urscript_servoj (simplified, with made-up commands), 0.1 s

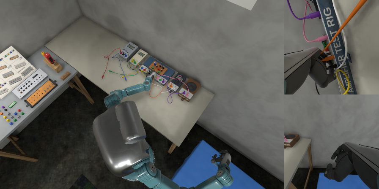R joints 38 48 0 96 72 -85 21, 520 -350 261, -1 50 -86, 100 2 0, 9, tips 17 30 107, 18 64 108, 6 43 74. L joints 10 33 -10 87 -39 -56 15, 489 555 50, 4 90 -44, -99 -1 -13, 0, tips 13 -37 106, 19 -57 108, 7 -45 62. Torso joints 375. Base. Camera 36 -300 1527, 17 41 -90, 89 -45 -3
right: servoj([0.6571, 0.8302, -0.0062, 1.6710, 1.2512, -1.4756, 0.3619])
right: rq_move(231)
right: set_thumb([0.017, 0.030, 0.107])
right: set_index([0.018, 0.064, 0.108])
right: set_middle([0.006, 0.043, 0.074])
left: servoj([0.1695, 0.5815, -0.1763, 1.5126, -0.6860, -0.9796, 0.2663])
left: rq_move(255)
left: set_thumb([0.013, -0.037, 0.106])
left: set_index([0.019, -0.057, 0.108])
left: set_middle([0.007, -0.045, 0.062])
set_torso([0.375])
set_base([0.000, 0.000, 0.0000])

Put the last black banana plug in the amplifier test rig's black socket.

right: servoj([0.6634, 0.8286, -0.0110, 1.6701, 1.2487, -1.4778, 0.3649])
left: servoj([0.1623, 0.5754, -0.1823, 1.4948, -0.6890, -0.9706, 0.2791])
left: set_thumb([0.022, -0.064, 0.086])
left: set_index([0.024, -0.030, 0.086])
